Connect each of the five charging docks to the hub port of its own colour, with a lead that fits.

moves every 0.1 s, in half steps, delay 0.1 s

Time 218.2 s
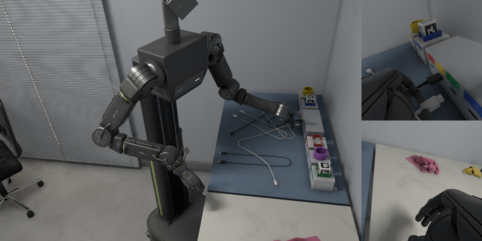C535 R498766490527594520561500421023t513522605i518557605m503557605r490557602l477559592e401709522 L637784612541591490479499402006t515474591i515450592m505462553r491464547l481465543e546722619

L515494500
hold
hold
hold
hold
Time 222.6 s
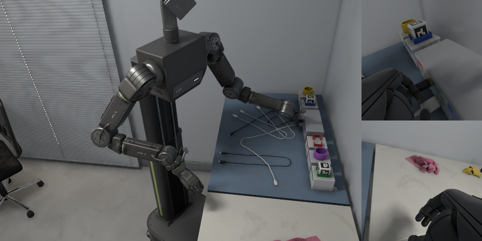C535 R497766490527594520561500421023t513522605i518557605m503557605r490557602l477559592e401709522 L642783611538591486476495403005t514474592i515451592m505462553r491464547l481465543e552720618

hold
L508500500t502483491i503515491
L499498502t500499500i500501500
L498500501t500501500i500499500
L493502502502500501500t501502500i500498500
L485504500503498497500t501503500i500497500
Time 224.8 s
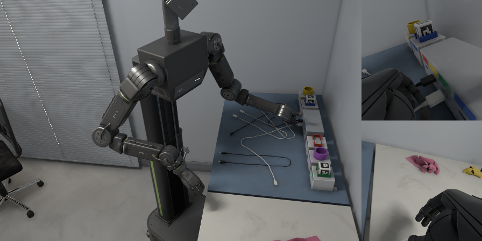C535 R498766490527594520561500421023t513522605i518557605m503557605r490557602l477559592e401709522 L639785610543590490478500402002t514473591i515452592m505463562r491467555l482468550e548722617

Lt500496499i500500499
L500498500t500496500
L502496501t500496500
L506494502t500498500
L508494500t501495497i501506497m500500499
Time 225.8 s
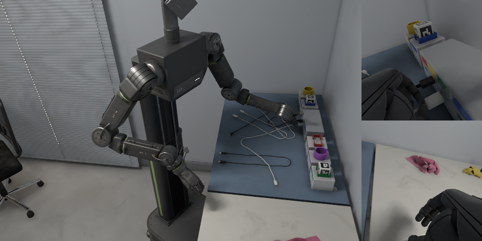C535 R497766491527594520561500421023t513522605i518557605m503557605r490557602l477559592e401709522 L640784611543590491479500402000t514468590i516454591m505463559r491466553l482467548e550721616

L521500493t502493496i502508496
L521500493
L522498494t502492495i502509495m500500499r500499499l501499499
L525498492
Lt501490495i500510495m500500498r500499498
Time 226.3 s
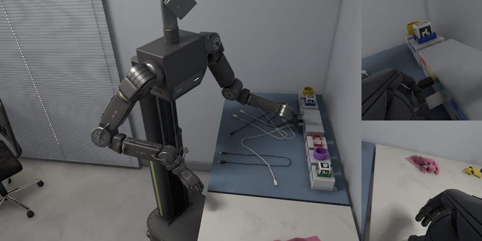C535 R497766491527594520561499421023t513522605i518557605m503557605r490557602l477559592e401709522 L640784611543590491479500402000t515468590i518454591m505463557r491465551l482466546e551721616

hold
Lt501487494i500510495l500500499
hold
Lt503487493i503512494m500499499r500500499
L521502493
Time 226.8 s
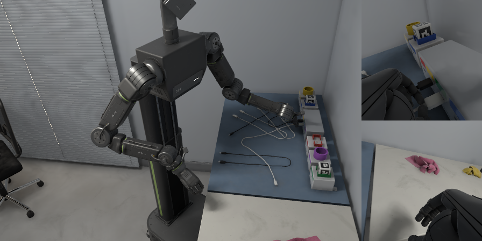C535 R497766491527594520561499421023t513522605i518557605m503557605r490557602l477559592e401709521 L641784610543590491479500402000t514468590i516454591m506463555r492465549l482466544e551720615

L509500496t502492495i502508496m500500501r500500501l500500501
L500500500500500500500t501499498i500500499m500499503r500501504l500500502
L498500499t501505500i499495501m500501505r500501503l500501503
L500498500t500506501i498494501m500500505
Lt500506502i498494502m500501502r500500502
Lt501505501i499494502m500500502l500500501
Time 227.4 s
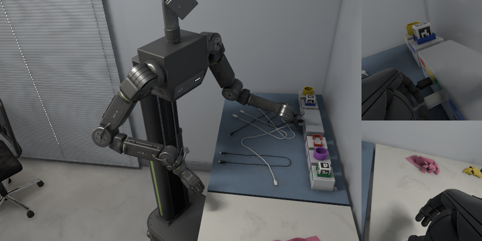C535 R498766490527594520561500421023t513522605i518557605m503557605r490557602l477559592e401709522 L641784610543590491479500402001t514471590i515451590m506463559r492466552l482467547e550721616

Lt500501500l500500501
Lr500500502l500500501
Lt500499500i500501500m500500501l501500501
Ll501500501
Lt500503500i500499499
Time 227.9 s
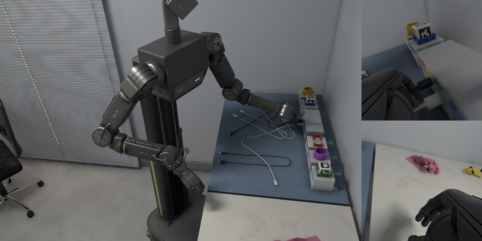C535 R498766490527594520561500421023t513522605i518557605m503557605r490557602l477559592e401709522 L641784610543590491479500402006t514474591i515446592m506463562r492466555l482467549e550721616

Ll500500501
hold
Li500499500r500501500
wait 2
Rt500499500i500502501m500499500
Rt500492501i499510502m500493495r500496498l500499500
Rt500481501i498521501m501484481r501484488l502488496
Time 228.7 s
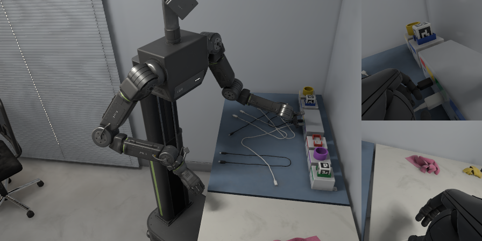C535 R498766490527594520561500421024t513521605i518558606m503557605r490557602l477559592e401709522 L641784610543590491479500402010t514477590i515444591m506463562r492467555l482467550e550721616

Rt500473499i496526498m501481467r502476470l505477483
Rt500476498i496521497m501488466r502482461l505476468
Rt500485497i498512497m500497480r501493468l503487465
Ri498505498m501500491r500500486l501496479
Ri499501499m501500496r500500496
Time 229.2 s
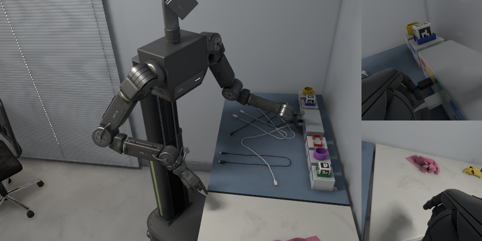C535 R498766490527594520561500421060t512490603i513588604m505537566r492533559l482532556e401709522 L641784610543590491479500402010t514477590i515444591m506463562r492467555l482467550e550721616

Rr500500498l500500498
hold
Rl500500498
Rr500501499
Rl500500499e502502507
Re510512538
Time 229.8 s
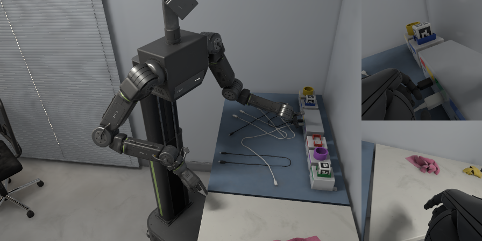C535 R498766490527594520561500421060t512490603i512589603m506537563r492533556l482532551e401709522 L641784610543590491479500402010t514477590i515444591m506463562r492467555l482467550e550721616

Rl500501499e524522571
Re540530598
Re551532609
Re563530612 L500500500e504498507
Rt500502501i500499501e574526609 Lt500501500i500499500e502498507
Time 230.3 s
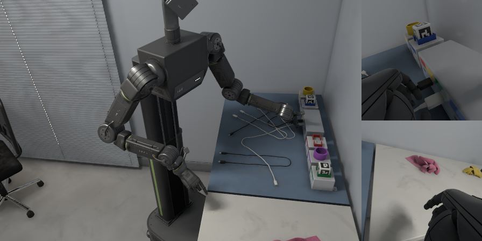C535 R498766490527594521561500421060t512490603i512589603m506537563r492534556l482533550e406713534 L641784610543590491479500402010t514477590i515444591m506463562r492467555l482467550e550721616

R485502502t500509500i500490499e548510583 L491486502t500502500i500498500
R462504502501502498500t500514495i500482489e499488541 L476466504
R431508504t500515489i500485488e445462510 L460454504500510500500
R399512504503504497500t501511488i501490490 L448454500498526499500
R378516506503506495500t501511491i501490496 L442462501500540500500
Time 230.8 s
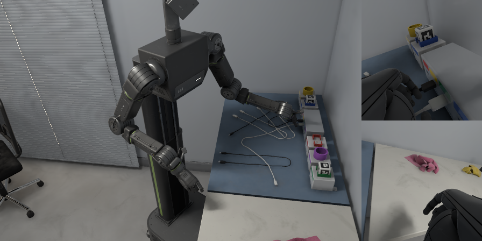C535 R494766491528594521561500420037t512504599i513571595m506537563r492534556l482533550e411714548 L639781611543590490478500402013t514478590i515443591m506463562r492467555l482467550e547722620

R370518506503506495500t501511496i501490499 L438472500499548502500
R367518508503506495500t501510498i501494499 L436480497501550502500
R369518508503506495500t500503500i500497500 L437486495501550502500
R379516504 L441490495500546500500
R395514505503504497500t500499500i500499500 L450494495500540500500
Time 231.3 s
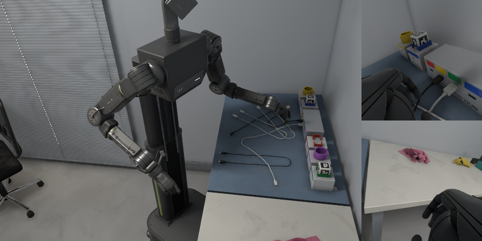C535 R467770492532592522558499418018t514518591i514560592m506537563r492534556l482533550e388693543 L626775610536590478448500415013t514479590i515442591m506463562r492467555l482467550e532720638

R410512503503504497500t500502500e446422440 L455496496500534500500e472474559
R418512503504504499500t500501499i500497499e468446479 L462498496499532502500
R418514505502504499500t500506498i501492497m500500498r500500498l500500499e495478540 L462500496499532502500
R414512506502504499500t500501500i500498500m499500500r500500499l501500500e515502583 L460500495499534502500
R414510506502504494500i499503501r500500501 L454500496502536501500
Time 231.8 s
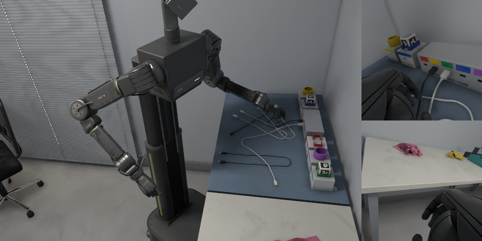C535 R450773493534591523556501417014t514520590i515556590m506537562r492534555l482533550e381683537 L617774609530591471431500428013t514479590i515442591m506463562r492467555l482467550e527716647

R417508507m500500501r500500501l500500501 L447500496502542501500
R432506505502502494500 L441500495502546501500
R456504503i500501500 L438500493501548502500
L438498492502550501500
L436500491501550502500
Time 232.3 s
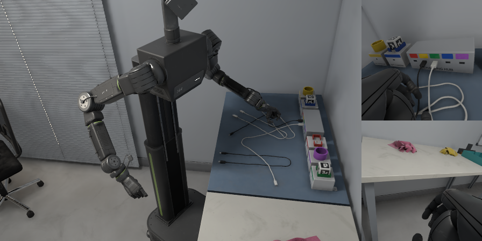C535 R436774494537590524554500416015t514520590i514559591m505537562r492534555l482533550e385685552 L607774608521591465413501450013t514479590i515442591m506463562r492467555l482467550e523708658

L436500491500550500500
L436500491499550502500e509442550
L436500491500552500500
R501500498 L438500492502552501500
L438500492502552501500
